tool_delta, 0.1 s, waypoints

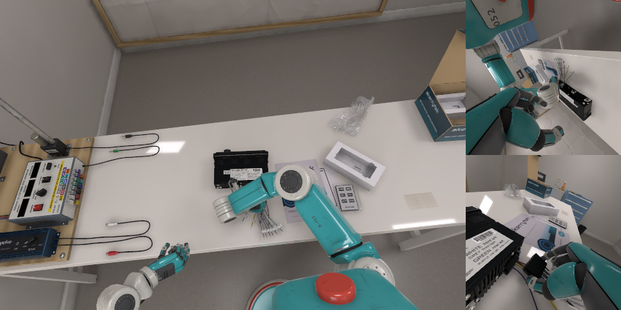R 23 764 277, 7 86 51, 100 -4 -6, 14, tips 10 17 82, 10 52 83, 4 29 43, -7 28 38, -14 27 35. L -176 611 104, -6 55 83, -99 -11 0, 20, tips 10 -10 82, 10 -52 83, 4 -29 49, -7 -26 44, -14 -26 40. Camera 808, -6 87 49, 100 7 0

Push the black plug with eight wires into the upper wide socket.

R498499511500500500487t501509498i501492499m500500499r500500499l500500500 L499500500500501499501t500500500i500499500m500500500r501500499l500500499
